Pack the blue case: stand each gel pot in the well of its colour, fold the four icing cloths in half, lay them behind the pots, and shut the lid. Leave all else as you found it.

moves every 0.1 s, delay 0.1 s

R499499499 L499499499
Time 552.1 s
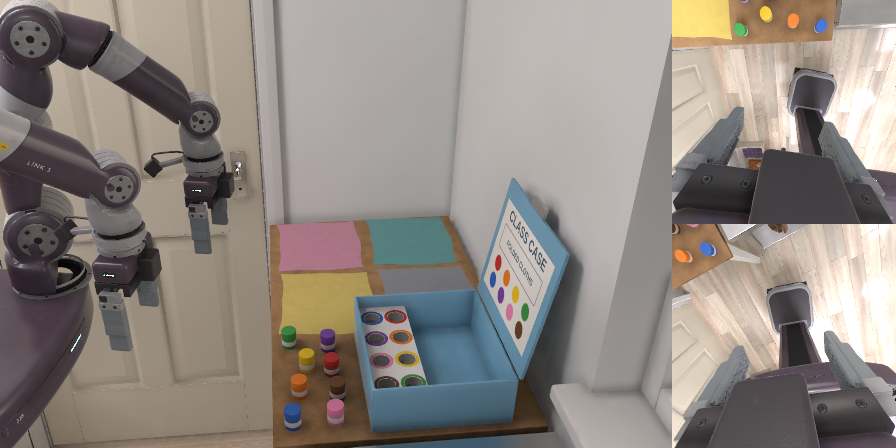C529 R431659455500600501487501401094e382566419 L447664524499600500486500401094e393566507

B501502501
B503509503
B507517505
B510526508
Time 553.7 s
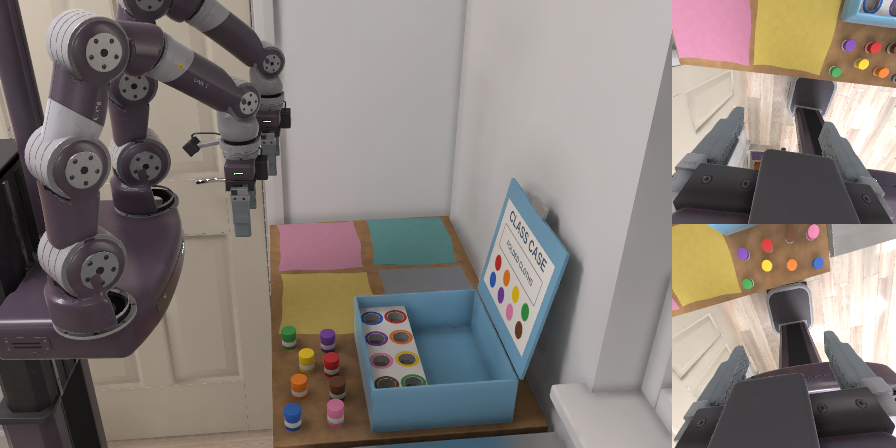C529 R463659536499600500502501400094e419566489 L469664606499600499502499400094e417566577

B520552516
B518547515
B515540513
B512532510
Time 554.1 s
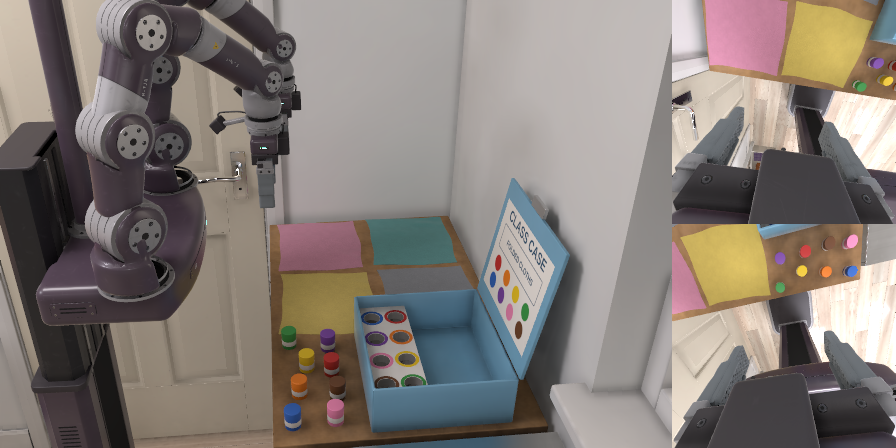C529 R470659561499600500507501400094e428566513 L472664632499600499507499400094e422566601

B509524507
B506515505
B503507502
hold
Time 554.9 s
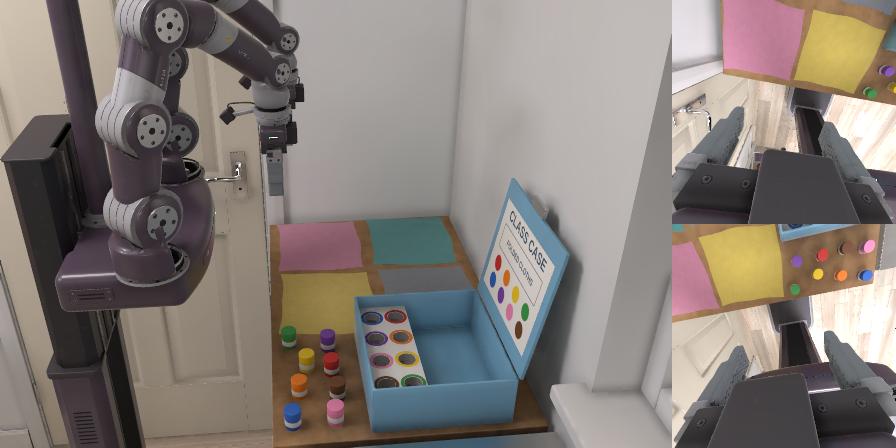C529 R472659571499600501509501400094e433566526 L473663642500600500508500400094e425566614

hold
hold
hold
R499507497
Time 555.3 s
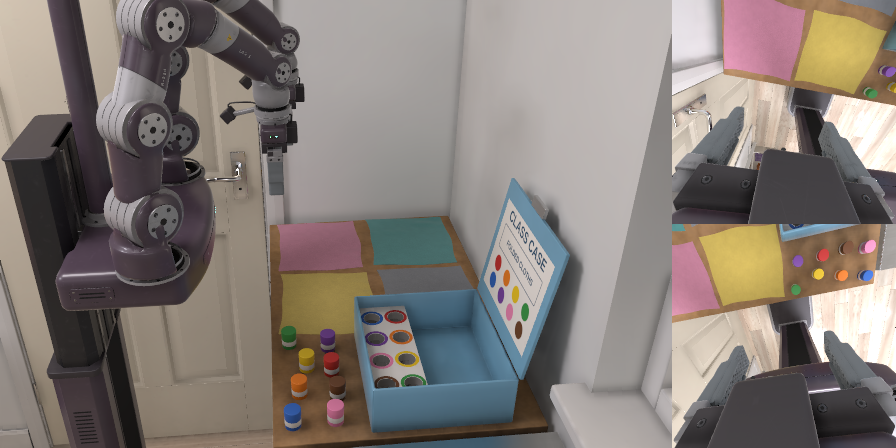C529 R473659571499600501509501400094e433566526 L473664642499600499508499400094e425566614

R500516496500500500492
R501526494
R501534492500500500494
R501542491
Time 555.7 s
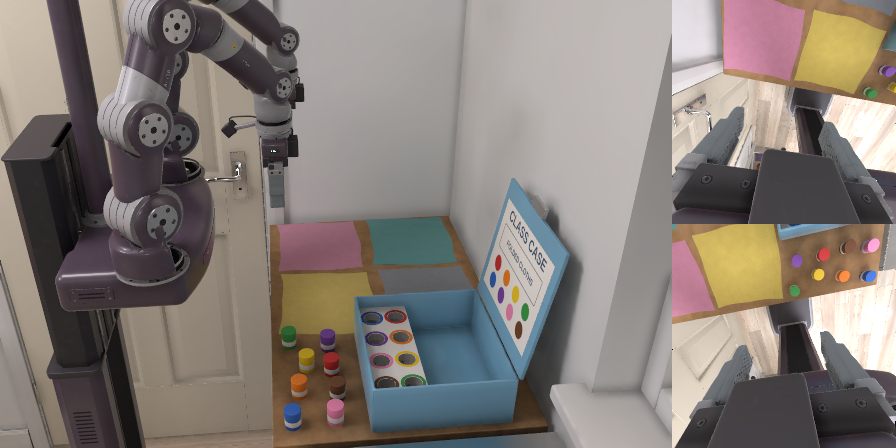C529 R473667570499600500509500400080e435568528 L473664642500600499508500400094e425566614

R501546490501500499494
R501548489
R501548489500499499493
R501548489
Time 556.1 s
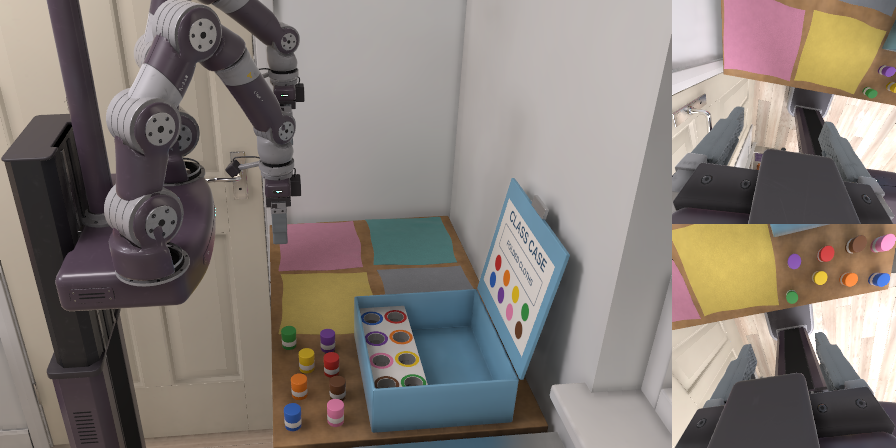C529 R474688566499600500509500400067e444573535 L473664642500600499508500400094e425566614

R501548489501500499492
R501549490
R501549490500500500496
R501548491
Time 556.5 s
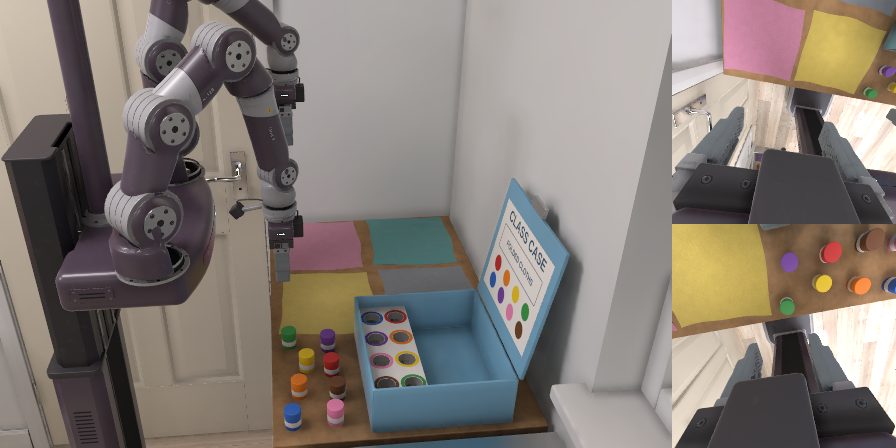C529 R475709561499600500509500400055e456584544 L473664642500600500508500400094e425566614

R500547493501500499500
R500544495e526537518 Le499500500
R500538497501500499497e522534517
R500528499e515527511
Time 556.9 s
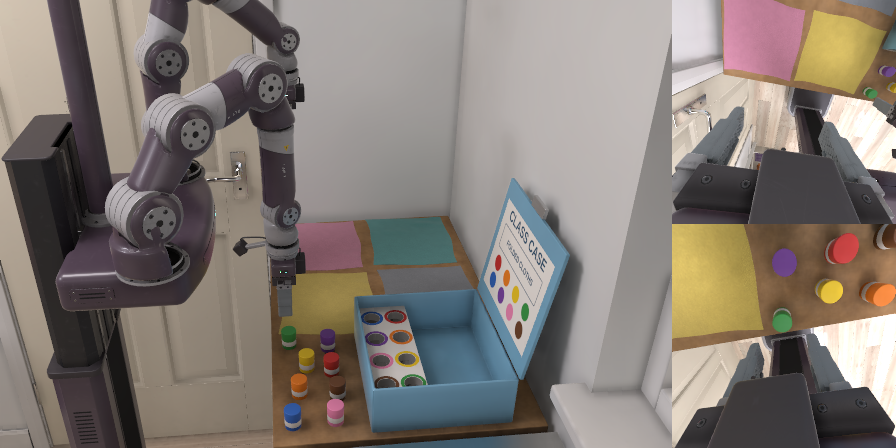C529 R475729559499600499509500400052e468600552 L474664642500600500508500400094e425566614

R500518499e508518507
R499508499
R499502499
hold
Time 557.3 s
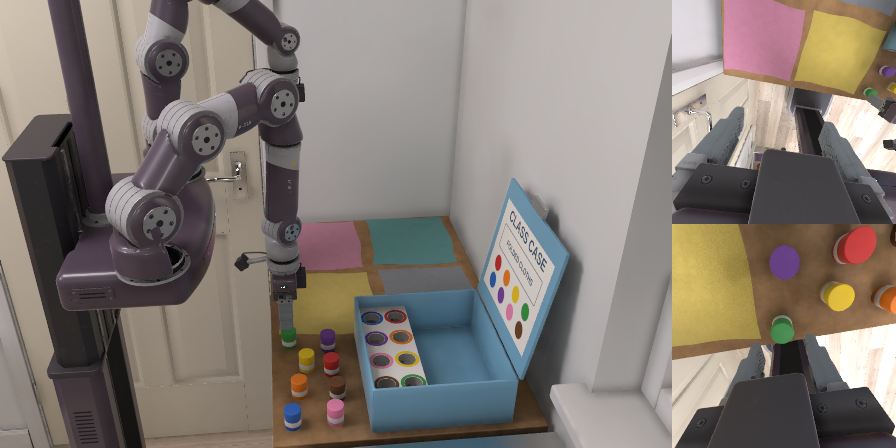C529 R475736559500600500509500400052e473609556 L474664642499600499508500400094e425566614

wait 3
R499499499
hold
R498499499
hold
R499499499
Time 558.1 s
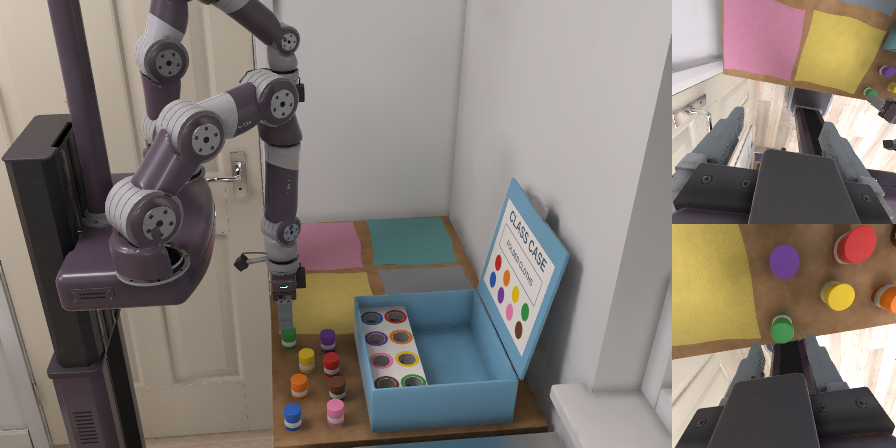C529 R475736559500600500509500400052e473609556 L474664642499600499508500400094e425566614

hold
R500502499
R501508499
R501515500
R502522501
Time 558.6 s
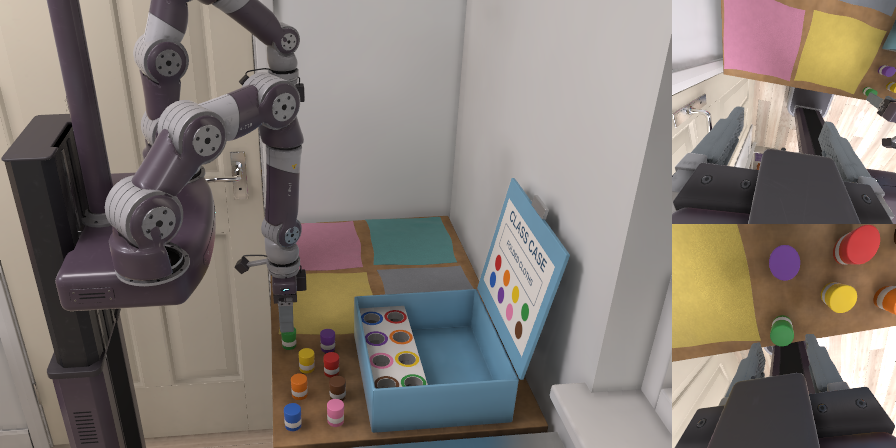C529 R476738559500600500509500400052e473610556 L474664642499600499508500400094e425566614

R502523501500500500497
R500517500
R499509499
hold
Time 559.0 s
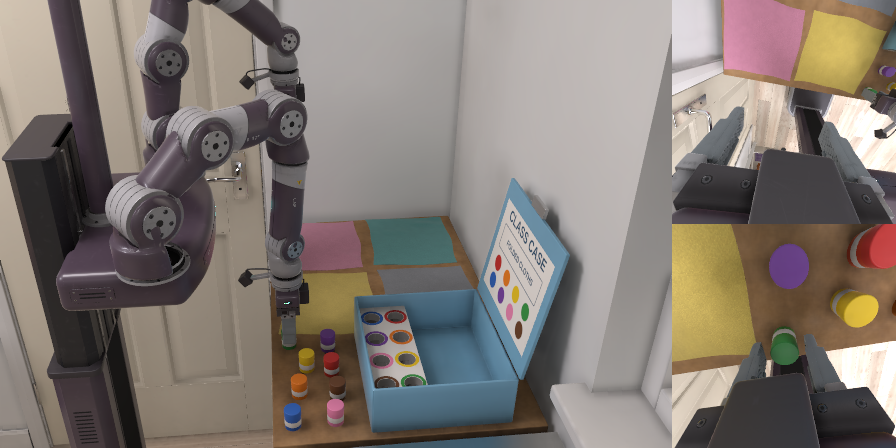C529 R476747559500600500509500400049e476619558 L474664642499600499508500400094e425566614

R499500499
R499500499500500500474
hold
hold
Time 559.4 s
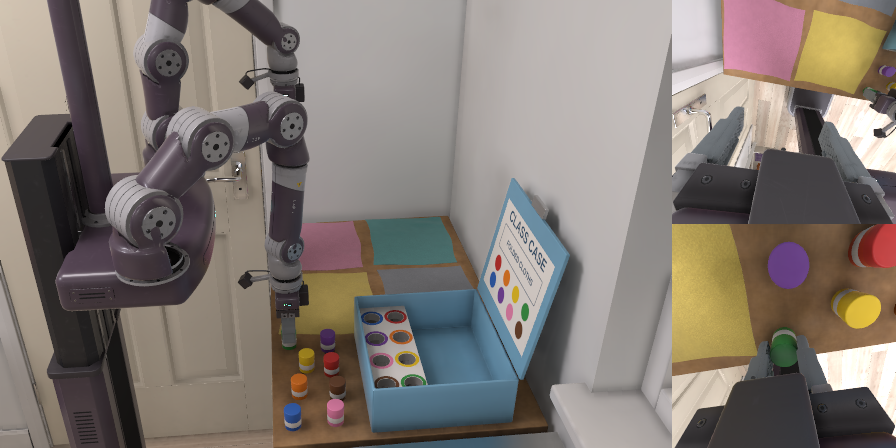C529 R476747559500600500509500400031e476620558 L474664642499600499508500400094e425566614

hold
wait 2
R499492499
R499483499
R499472499
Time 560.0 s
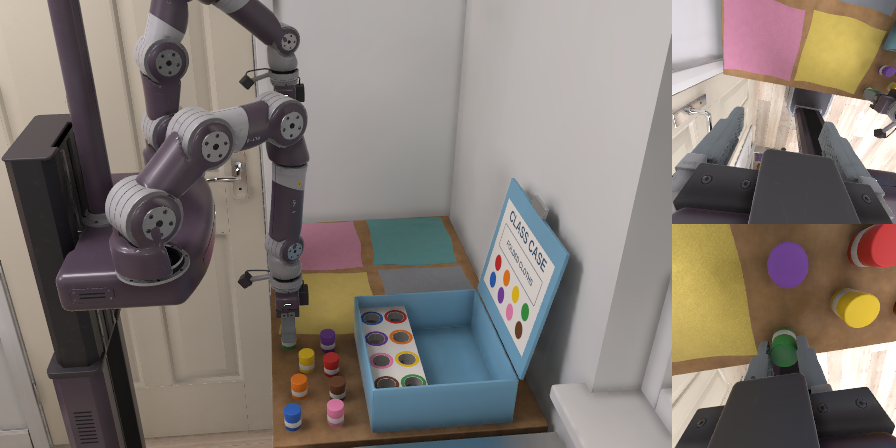C529 R476746559500600500509500400031e476619558 L474664642499600499508499400094e425566614

R500464499
R501457497500500500500
R504453494
R511455488
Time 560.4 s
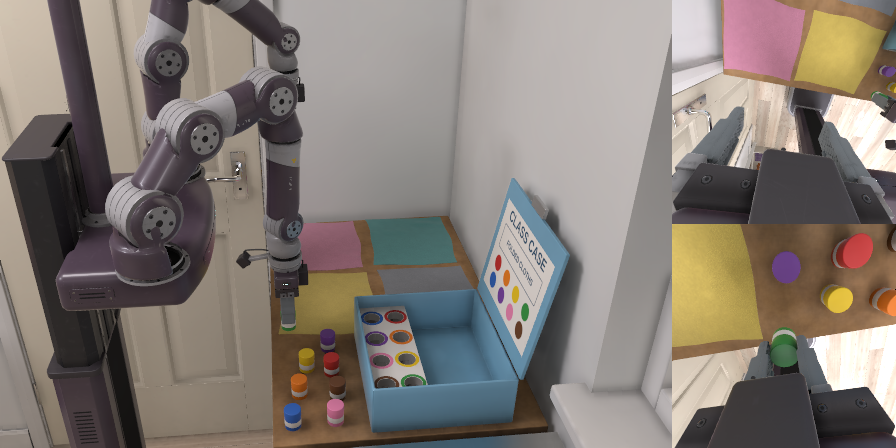C529 R477732559500600500509500400031e472605554 L474664642499600499508499400094e425566614

R520462481
R528474474
R535485469
R538493467
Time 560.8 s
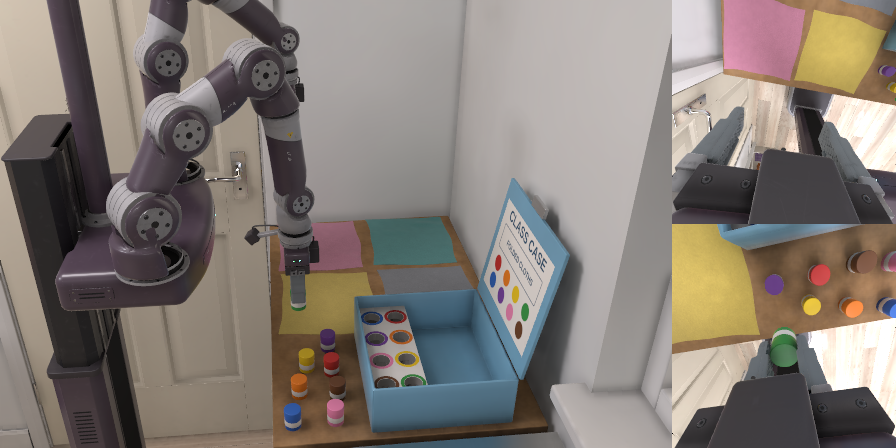C529 R485716552500600501509501400031e469591541 L473664642500600499508499400094e425566614

R538498466
R538499466
R538499466
R538500466
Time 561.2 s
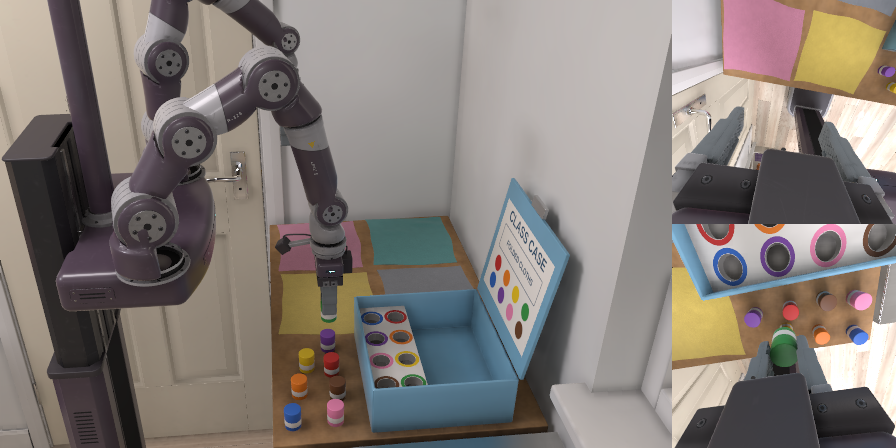C529 R501714538499600501509501400031e476592530 L474664642499600499508499400094e425566614

R538500466
R537499466
R538499466499500499500
R538500466
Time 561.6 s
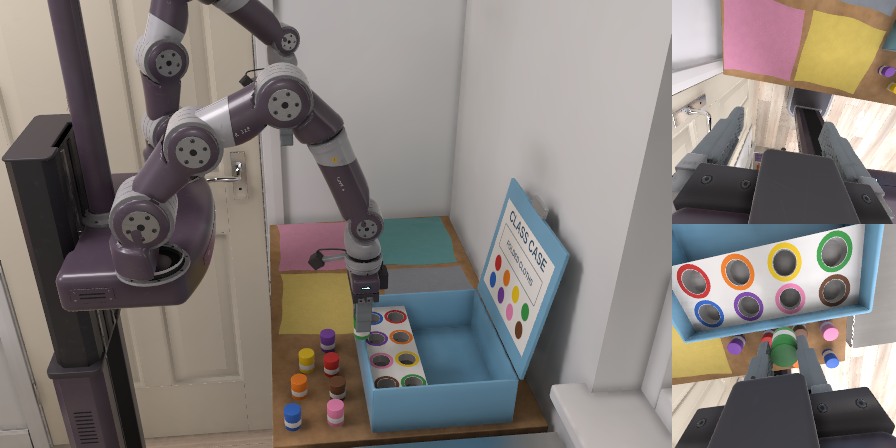C529 R518714525499600501509501400031e483596520 L474664642500600499508499400094e424566614

R537500466
R534504469
R529510473499500499500
R520517482
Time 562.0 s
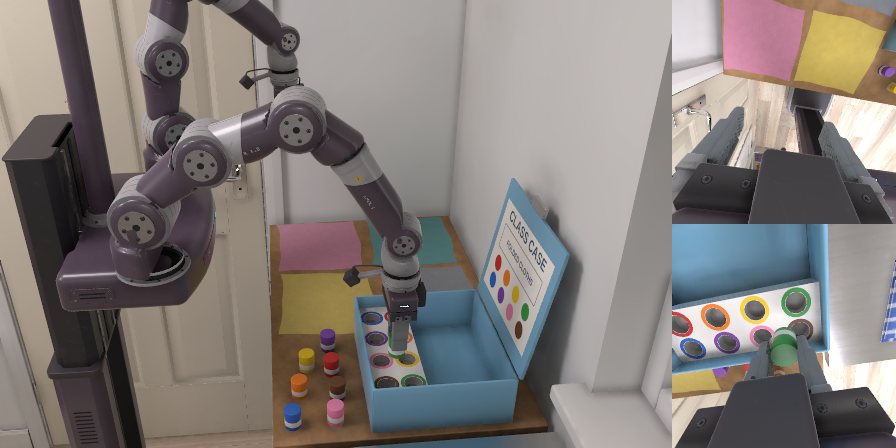C529 R534715511499600501509501400031e489603511 L474664642500600499508500400094e424566614

R511521490
R504518496
R500512499
R499505500
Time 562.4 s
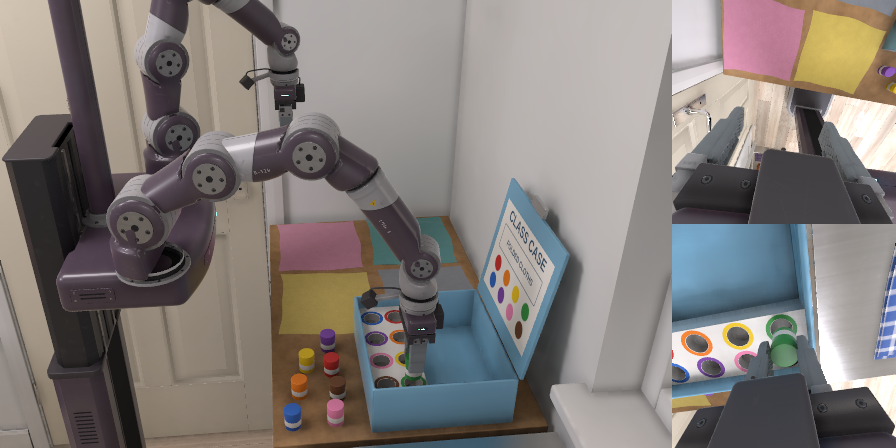C529 R540723506500600501510501400031e494612508 L474664642499600500508500400094e424566614

R499501500
hold
hold
R499503501
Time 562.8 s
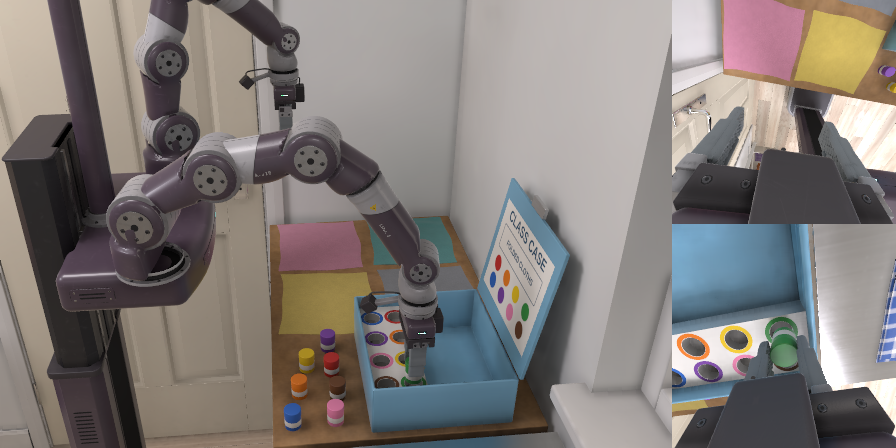C529 R540724506500600500510500400031e494614508 L474664642499600500508500400094e424566614

R500505503
R500505502
R500504501
hold
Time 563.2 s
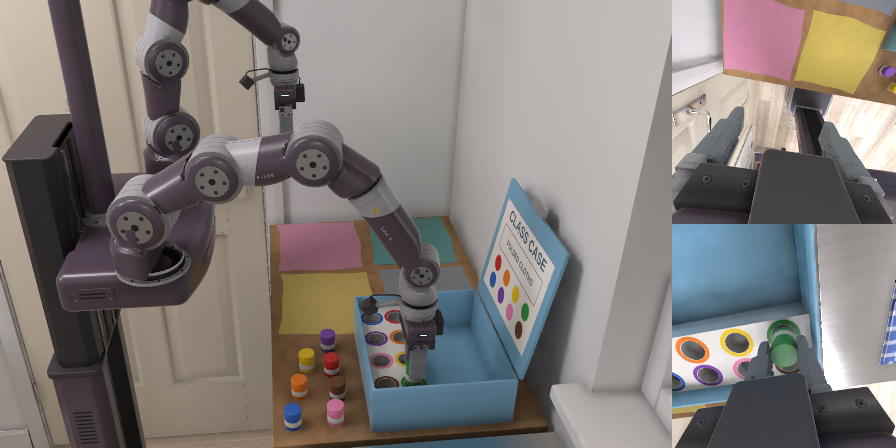C529 R540727507500600500510500400031e495615509 L474664642499600500508500400094e424566614

hold
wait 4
R498499501
hold
R499499500
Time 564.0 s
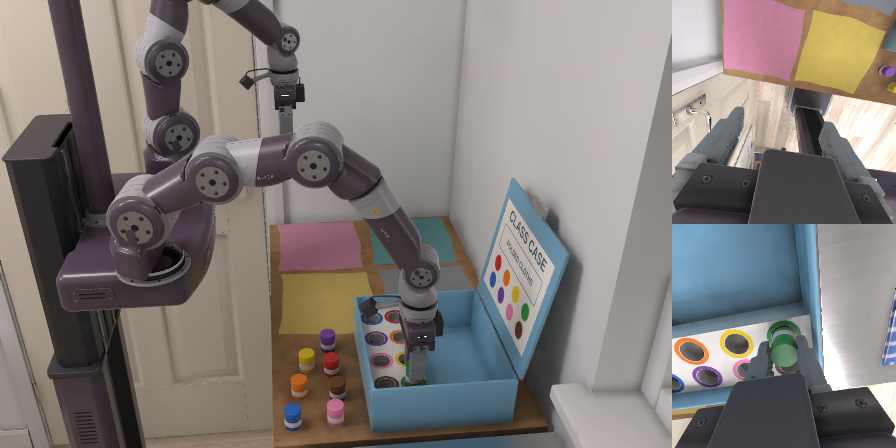C529 R540727507500600500510500400031e495616509 L474664642499600500508500400094e424566614

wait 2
R499499499
R499500499
R499503499
R499506500
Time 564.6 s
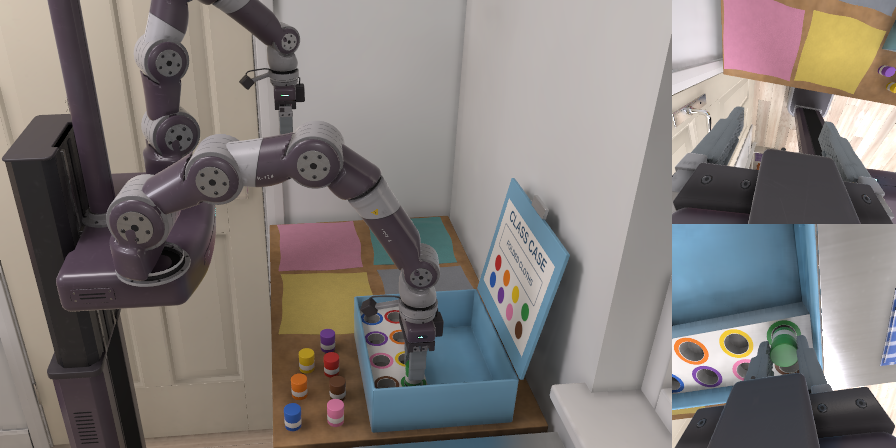C529 R540727507500600500510500400031e495616509 L474664642499600500508500400094e424566614

R499507500
R499508500
R499506500
R499504500
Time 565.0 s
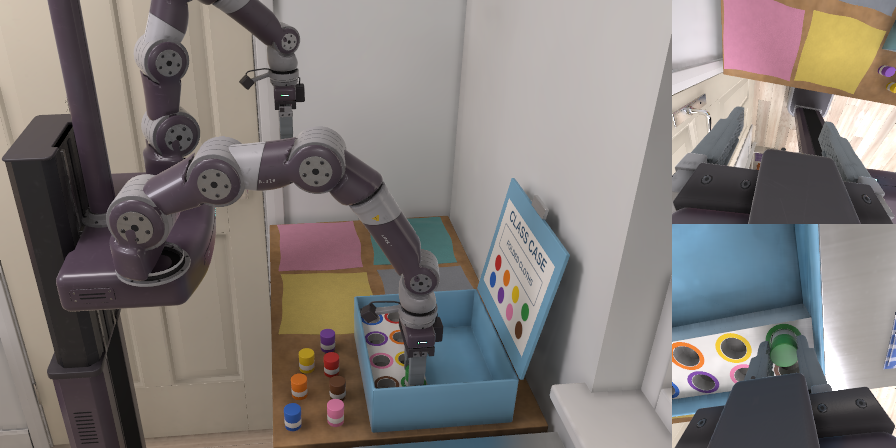C529 R540731507500600500510500400031e496618509 L474664642499600500508500400094e424566614

hold
hold
hold
R499499500500500500512
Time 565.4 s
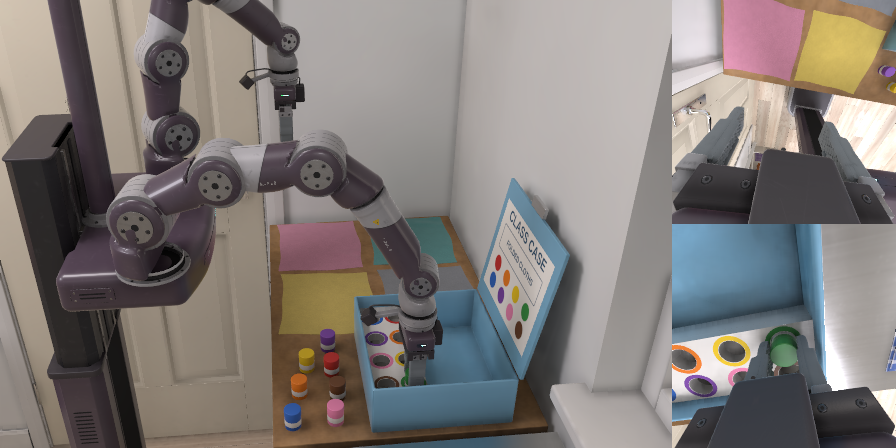C529 R540732507500600500510500400031e496620509 L474664642499600500508500400094e424566614

hold
hold
hold
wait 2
R499492500
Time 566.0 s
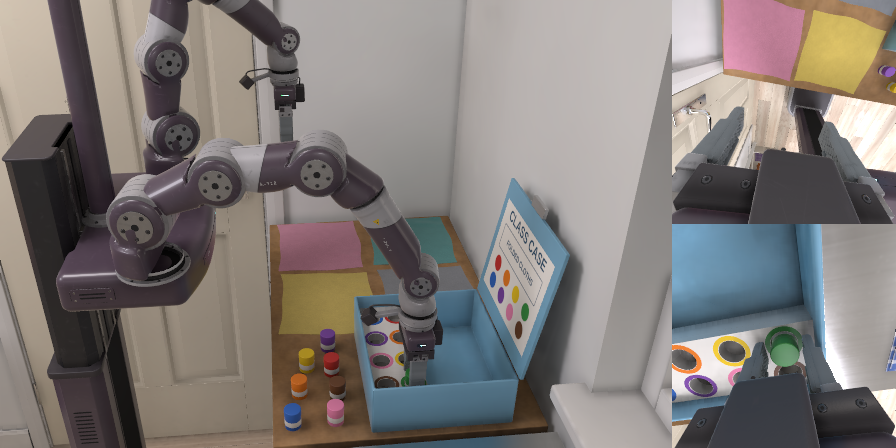C529 R540732507500600500510500400043e496620509 L474664642499600500508500400094e424566614

R499483500
R497473501
R493468503
R481474511
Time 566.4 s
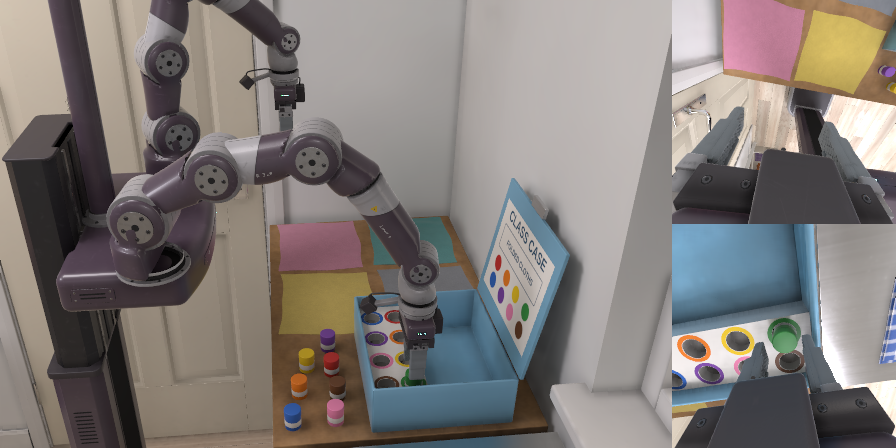C529 R539724507500600500510500400043e495614509 L474664642499600500508500400094e424566614

R468484520500500500503
R461492525
R459497526500500501503
R458500526
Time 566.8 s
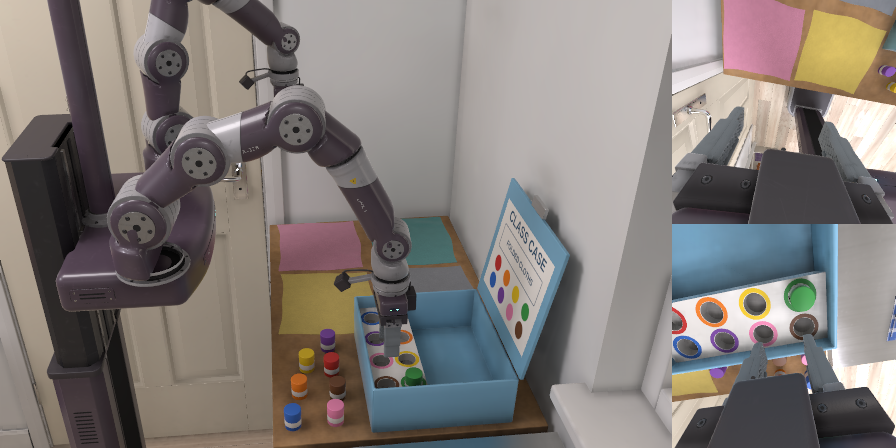C529 R526718516501600500509500400047e488603513 L474664642499600500509500400094e424566614

R458500526
R459500526
R459500526501500500503
R458500526
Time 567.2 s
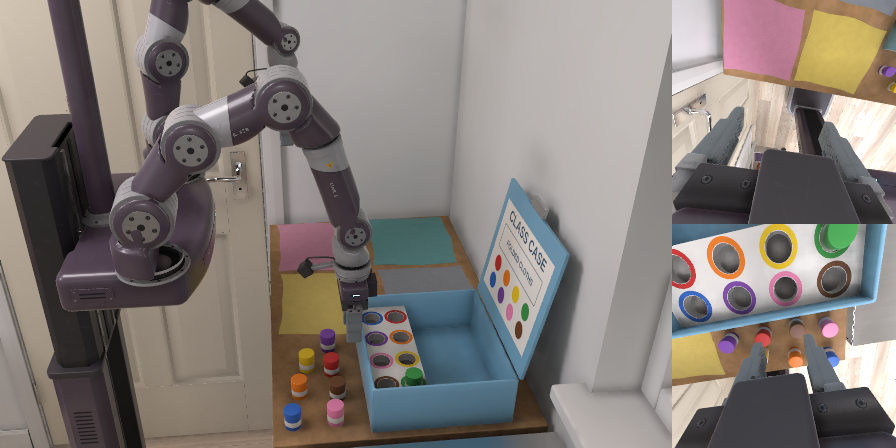C529 R509718526501600500509499400051e482596521 L474664642499600500508500400094e425566614

R458500526
R460506525
R464514522
R475528515
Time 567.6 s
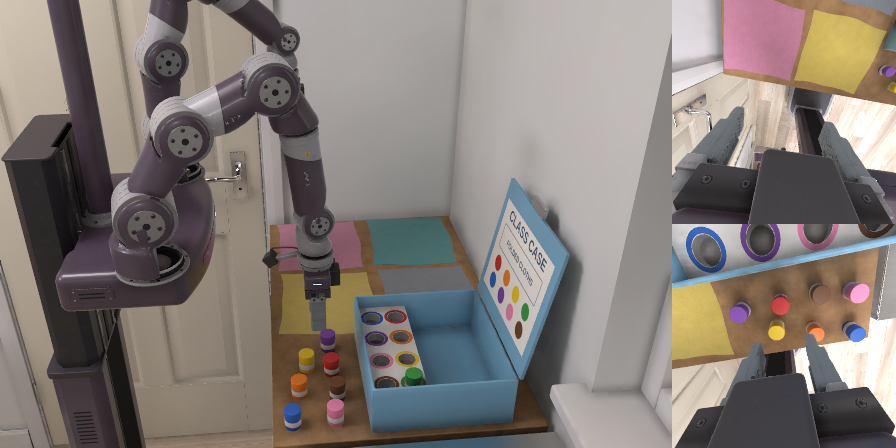C529 R492720537501600500509500400050e476594530 L473664642499600500508500400094e425566614

R487540507e509536512 Le500499500
R495543502e514541509
R498540500
R499534500
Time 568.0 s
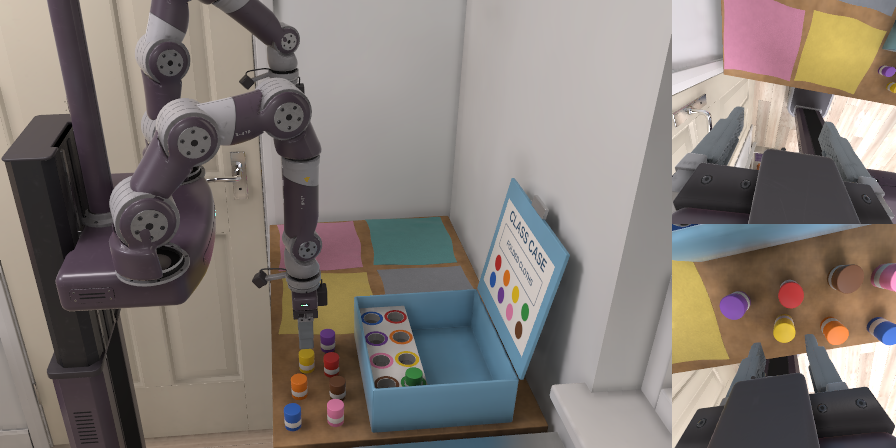C529 R487736540500600500509500400050e480607537 L474664642500600500508500400094e425565614

R499527500
R499518499501500500500
R499512499
hold
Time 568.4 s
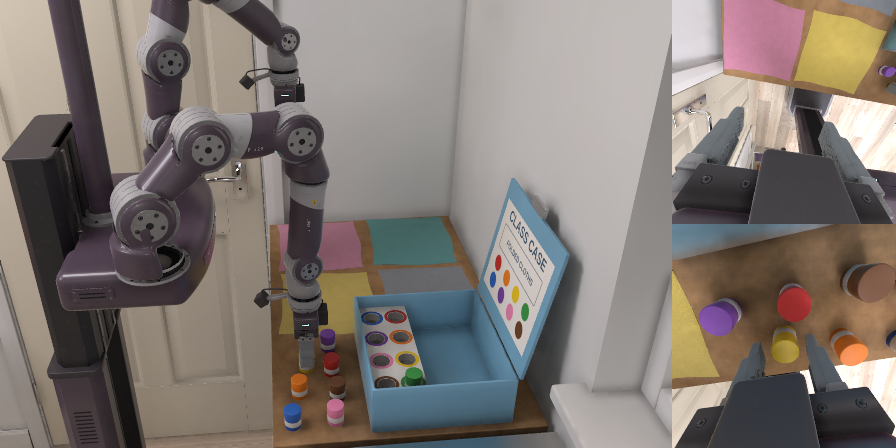C529 R487746540500600500509500400050e485619538 L474664642499600499508500400094e425565614

R499501499
hold
hold
R499499500500500500472
hold
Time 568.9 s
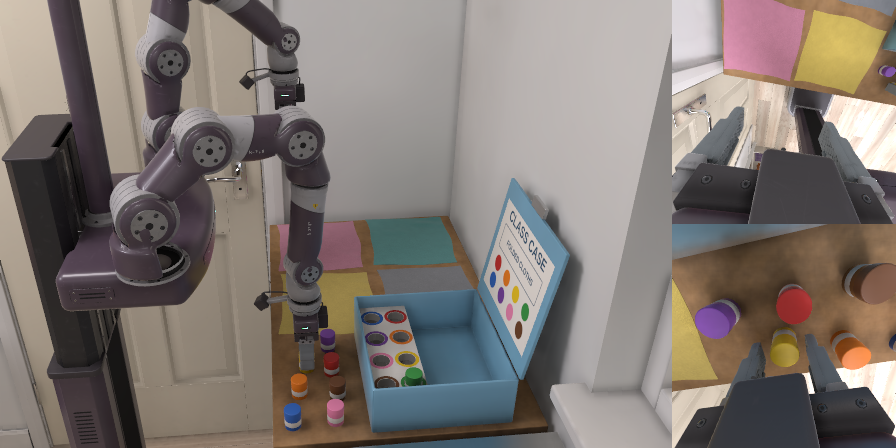C529 R487747540500600500509500400050e485620538 L474664642499600499508500400094e425565614

hold
hold
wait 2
R499493499
R499484499
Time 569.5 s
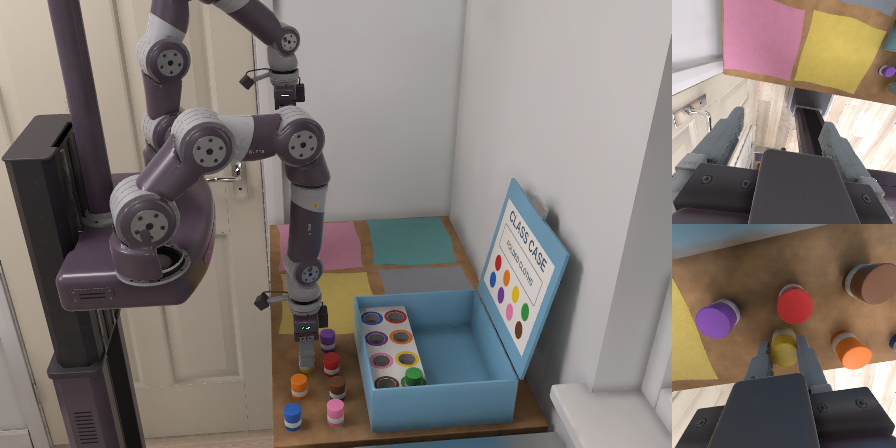C529 R487747540500600500509500400031e485620539 L474664642499600499508500400094e425565614

R499474499
R499465499
R501459499
R504456498499500500500e481460491
